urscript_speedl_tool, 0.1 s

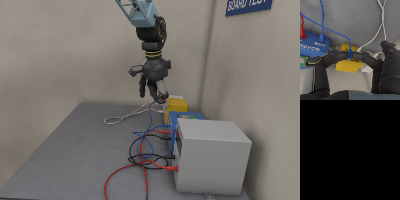R 49 264 875, 16 97 17, -39 -10 92, 9, tips 0 -18 158, 30 94 176, 0 14 161, -30 98 175. Camera 378, 2 29 96, 100 -7 0

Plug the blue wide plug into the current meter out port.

speedl(in_tool([-0.044, -0.030, -0.023, -0.17, 0.11, -0.47]), a=5)
rq_move(255)
set_thumb([0.000, 0.000, 0.000])
set_index([0.000, 0.000, 0.000])
set_middle([0.000, 0.000, 0.000])
set_ring([0.000, 0.000, 0.000])
